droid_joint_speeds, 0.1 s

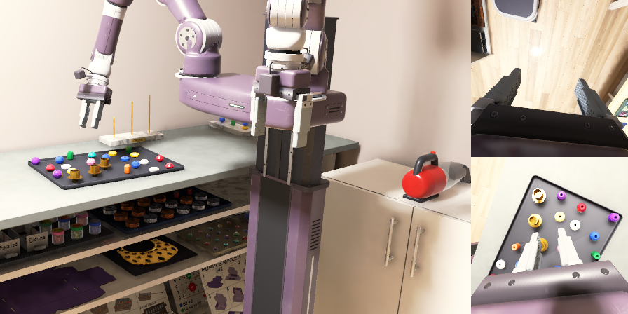R joints 76 37 31 92 43 38 33, 234 -505 154, 37 24 -90, 53 -85 -1, 31. L joints 34 13 10 121 0 36 -34, 324 364 309, 0 0 -100, 0 100 0, 94. Torso joints 870. Base. Camera 1077 1025 534, -67 -69 -26, -72 69 5

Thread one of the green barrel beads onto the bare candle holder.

[0.23, 0.39, -0.19, -0.43, 0.17, 0.18, 0.38, 0.67, 0.00, 0.00, 0.00, 0.00, 0.00, 0.00, 0.01, 0.00, 0.000, 0.000, 0.000, 0.00]
